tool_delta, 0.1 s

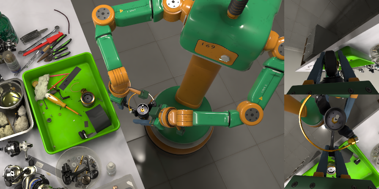R 3 1145 458, 7 100 2, -40 5 -91, 15. L 66 1193 430, -60 74 28, -42 1 -91, 38. Camera 1261, 6 92 40, 100 -6 0

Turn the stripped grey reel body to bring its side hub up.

R500500499500501500485 L500500500500500500509
